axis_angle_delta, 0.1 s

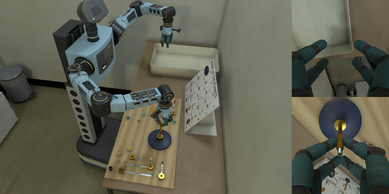R 548 -214 158, 0 0 -100, -89 46 0, 3, tips 18 -10 130, 19 9 131, -19 5 130, -19 -4 130. L 387 371 272, 0 0 -100, 0 -100 0, 43, tips 19 30 131, 19 -29 131, -19 -29 131, -19 29 131. Base. Camera 738 -1008 1175, -24 66 -71, 94 34 0

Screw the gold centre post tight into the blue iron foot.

right position: 0.8 -0.7 0.0; rotation: 0.00 0.00 -1.00 34.8; gripper: 0.0; thumb: 0.0 2.2 -1.2; index: 0.0 -3.4 -2.4; middle: 0.0 -3.1 -2.3; ring: 0.0 3.1 -2.4
left position: 0.0 0.0 0.0; gripper: 4.3; thumb: 0.0 0.0 0.0; index: 0.0 0.0 0.1; middle: 0.0 0.0 0.1; ring: 0.0 0.0 0.1
base: 0.0 0.0 0.0
